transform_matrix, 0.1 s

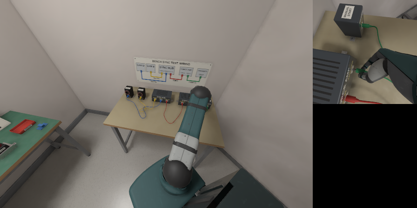R 456 -566 42, 73 -7 -68, -64 -41 -65, 1, tips 15 35 124, 16 57 126, 6 45 63. Base. Head -32 44. Camera 9 129 810, 60 -38 -70, -54 -84 0
matrix: 0.236 -0.643 0.729 0.456 -0.908 -0.412 -0.070 -0.566 0.345 -0.645 -0.681 0.042; gripper: 0.001; thumb: 0.015 0.035 0.124; index: 0.016 0.057 0.126; middle: 0.006 0.045 0.063
base: 0.000 0.000 0.000
head: -0.565 0.776

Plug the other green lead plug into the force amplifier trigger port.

matrix: 0.234 -0.642 0.730 0.457 -0.908 -0.413 -0.072 -0.567 0.348 -0.646 -0.679 0.043; gripper: 0.000; thumb: 0.018 0.060 0.113; index: 0.021 0.031 0.114
